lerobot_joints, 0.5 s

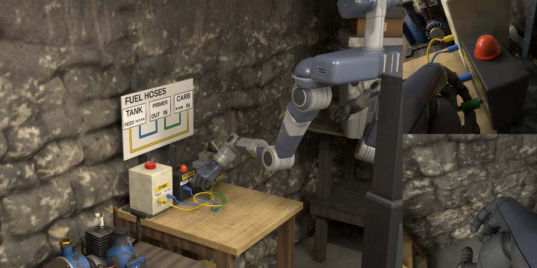R joints -4 22 47 112 30 -103 -1, 464 -271 262, 16 59 -79, 97 -26 0, 13, tips 18 27 106, 18 67 108, 6 44 74, -10 40 66, -21 39 59. L joints 0 35 -5 45 -46 -82 131, 581 351 48, 37 23 -90, 37 -92 -9, 2, tips 16 -34 106, 18 -57 108, 6 -45 63, -10 -43 56, -22 -42 51. Torso joints 738. Base. Camera -1305 1459 907, 82 -50 -28, -52 -86 0
{"right_j1.pos": -4.5, "right_j2.pos": 22.5, "right_j3.pos": 46.8, "right_j4.pos": 111.7, "right_j5.pos": 30.4, "right_j6.pos": -102.8, "right_j7.pos": -1.4, "right_grip.pos": 14, "right_thumb_x.pos": 17.5, "right_thumb_y.pos": 27.2, "right_thumb_z.pos": 106.1, "right_index_x.pos": 17.6, "right_index_y.pos": 66.7, "right_index_z.pos": 107.9, "right_middle_x.pos": 6.5, "right_middle_y.pos": 43.7, "right_middle_z.pos": 74.2, "right_ring_x.pos": -9.7, "right_ring_y.pos": 40.4, "right_ring_z.pos": 66.1, "right_little_x.pos": -21.0, "right_little_y.pos": 39.2, "right_little_z.pos": 59.4, "left_j1.pos": 0.3, "left_j2.pos": 34.8, "left_j3.pos": -5.3, "left_j4.pos": 45.1, "left_j5.pos": -45.9, "left_j6.pos": -81.8, "left_j7.pos": 131.5, "left_grip.pos": 2, "left_thumb_x.pos": 16.1, "left_thumb_y.pos": -34.3, "left_thumb_z.pos": 105.5, "left_index_x.pos": 18.4, "left_index_y.pos": -56.8, "left_index_z.pos": 108.1, "left_middle_x.pos": 6.4, "left_middle_y.pos": -45.1, "left_middle_z.pos": 62.7, "left_ring_x.pos": -10.4, "left_ring_y.pos": -43.0, "left_ring_z.pos": 55.9, "left_little_x.pos": -22.2, "left_little_y.pos": -41.6, "left_little_z.pos": 50.9, "t1.pos": 738.5, "forward.pos": 0.0, "left.pos": 0.0, "turn_left.pos": 0.0}

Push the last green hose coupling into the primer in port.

{"right_j1.pos": -4.5, "right_j2.pos": 22.7, "right_j3.pos": 46.6, "right_j4.pos": 111.2, "right_j5.pos": 30.1, "right_j6.pos": -102.5, "right_j7.pos": -1.5, "right_grip.pos": 14, "right_thumb_x.pos": 17.5, "right_thumb_y.pos": 27.2, "right_thumb_z.pos": 106.1, "right_index_x.pos": 17.6, "right_index_y.pos": 66.6, "right_index_z.pos": 108.0, "right_middle_x.pos": 6.5, "right_middle_y.pos": 43.8, "right_middle_z.pos": 73.6, "right_ring_x.pos": -9.7, "right_ring_y.pos": 40.4, "right_ring_z.pos": 66.6, "right_little_x.pos": -20.8, "right_little_y.pos": 39.2, "right_little_z.pos": 59.6, "left_j1.pos": -0.1, "left_j2.pos": 38.8, "left_j3.pos": -5.3, "left_j4.pos": 39.6, "left_j5.pos": -45.8, "left_j6.pos": -80.2, "left_j7.pos": 132.6, "left_grip.pos": 0, "left_thumb_x.pos": 19.4, "left_thumb_y.pos": -52.4, "left_thumb_z.pos": 94.9, "left_index_x.pos": 23.5, "left_index_y.pos": -34.8, "left_index_z.pos": 93.6, "left_middle_x.pos": 6.4, "left_middle_y.pos": -44.8, "left_middle_z.pos": 62.5, "left_ring_x.pos": -10.7, "left_ring_y.pos": -43.1, "left_ring_z.pos": 55.5, "left_little_x.pos": -21.2, "left_little_y.pos": -41.3, "left_little_z.pos": 51.1, "t1.pos": 738.5, "forward.pos": -0.1, "left.pos": 0.0, "turn_left.pos": 0.0}
